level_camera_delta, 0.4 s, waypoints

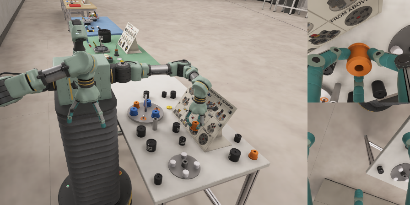R -238 545 766, 0 100 0, 93 0 37, 142, tips 0 -82 147, 71 41 147, -71 41 147. L 268 727 989, 1 100 -1, 39 -1 -92, 32, tips 0 24 146, 20 -12 146, -22 -13 146. Base. Camera 866, 3 52 86, 100 -5 0

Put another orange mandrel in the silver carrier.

R500500500500500500500i500500500m500500500 L420524655501497501485t500484493i481512490m520511490 B500500500
